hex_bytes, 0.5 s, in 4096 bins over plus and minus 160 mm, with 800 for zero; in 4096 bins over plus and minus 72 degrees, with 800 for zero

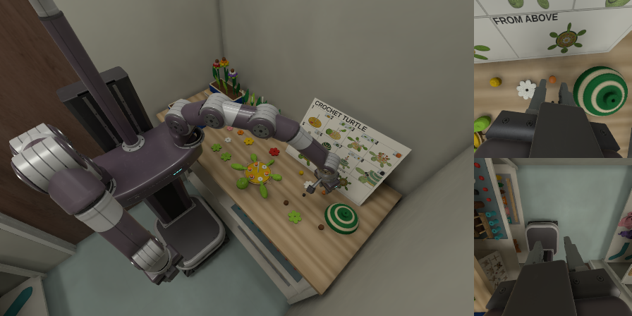R -239 754 130, 1 100 -1, -64 0 -77, 44. L 347 818 456, 26 96 12, 43 0 -90, 28. Base. Camera 876, -4 79 61, 100 4 0

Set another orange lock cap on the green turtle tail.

8008008008008008008928067FF89A800800800B3B800800800
